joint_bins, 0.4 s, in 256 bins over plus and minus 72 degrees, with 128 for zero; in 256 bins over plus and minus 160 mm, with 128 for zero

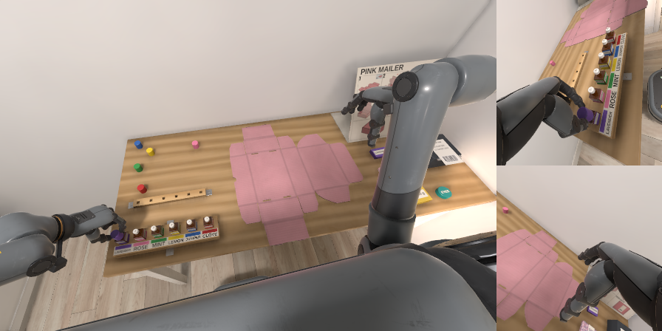R joints 6 16 24 138 25 -111 -2, 436 -382 321, 0 0 -100, 100 0 0, 96, tips 17 -13 122, 29 106 123, 6 107 125, -18 107 121. L joints 31 101 -83 127 61 -10 2, 377 338 88, -6 8 -100, -69 72 10, 10, tips 16 -28 123, 25 -63 125, 6 -45 64, -13 -42 57. Torso joints 769. Base. Camera 119 -15 711, 54 -12 -83, -21 -98 0

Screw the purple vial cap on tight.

128 128 128 128 128 128 128 255 128 128 128 128 128 128 128 128 128 128 128 128 143 123 129 120 203 107 38 0 128 128 128 128 128 128 128 128 128 128 128 128 128 128 128 128
